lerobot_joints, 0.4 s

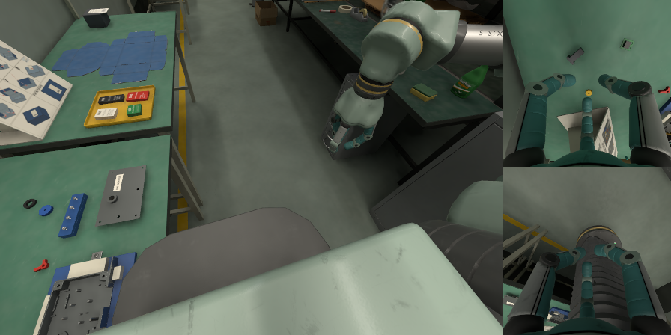R joints 126 70 -119 131 -111 105 24, 347 -333 170, 0 0 -100, -100 0 0, 20, tips 0 -12 147, 18 11 147, -18 10 146. L joints 109 82 -116 63 -116 104 -108, 371 691 95, -1 -1 -100, 56 -83 0, 41, tips 0 29 147, 25 -14 147, -25 -14 147. Torso joints 318. Base. Camera 92 -20 541, 54 -17 -82, -29 -96 0
{"right_j1.pos": 125.8, "right_j2.pos": 70.4, "right_j3.pos": -118.5, "right_j4.pos": 130.9, "right_j5.pos": -111.1, "right_j6.pos": 104.8, "right_j7.pos": 24.2, "right_grip.pos": 14, "right_thumb_x.pos": 0.0, "right_thumb_y.pos": -11.6, "right_thumb_z.pos": 146.9, "right_index_x.pos": 17.7, "right_index_y.pos": 10.8, "right_index_z.pos": 147.2, "right_middle_x.pos": -18.2, "right_middle_y.pos": 10.5, "right_middle_z.pos": 146.3, "left_j1.pos": 108.7, "left_j2.pos": 81.7, "left_j3.pos": -115.6, "left_j4.pos": 63.4, "left_j5.pos": -116.4, "left_j6.pos": 103.6, "left_j7.pos": -107.5, "left_grip.pos": 29, "left_thumb_x.pos": 0.0, "left_thumb_y.pos": 28.6, "left_thumb_z.pos": 146.8, "left_index_x.pos": 24.7, "left_index_y.pos": -14.2, "left_index_z.pos": 146.5, "left_middle_x.pos": -24.8, "left_middle_y.pos": -14.2, "left_middle_z.pos": 146.6, "t1.pos": 317.6, "forward.pos": 0.0, "left.pos": 0.0, "turn_left.pos": 0.0}

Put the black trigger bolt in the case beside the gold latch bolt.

{"right_j1.pos": 125.7, "right_j2.pos": 70.5, "right_j3.pos": -118.6, "right_j4.pos": 131.1, "right_j5.pos": -111.3, "right_j6.pos": 104.7, "right_j7.pos": 24.3, "right_grip.pos": 14, "right_thumb_x.pos": 0.0, "right_thumb_y.pos": -10.9, "right_thumb_z.pos": 147.6, "right_index_x.pos": 18.4, "right_index_y.pos": 10.4, "right_index_z.pos": 147.2, "right_middle_x.pos": -18.3, "right_middle_y.pos": 10.6, "right_middle_z.pos": 146.3, "left_j1.pos": 94.5, "left_j2.pos": 75.7, "left_j3.pos": -115.8, "left_j4.pos": 46.2, "left_j5.pos": -100.5, "left_j6.pos": 89.9, "left_j7.pos": -105.3, "left_grip.pos": 29, "left_thumb_x.pos": 0.0, "left_thumb_y.pos": 28.6, "left_thumb_z.pos": 146.9, "left_index_x.pos": 25.1, "left_index_y.pos": -14.6, "left_index_z.pos": 147.0, "left_middle_x.pos": -25.1, "left_middle_y.pos": -14.6, "left_middle_z.pos": 147.0, "t1.pos": 318.5, "forward.pos": 0.0, "left.pos": 0.0, "turn_left.pos": 0.0}
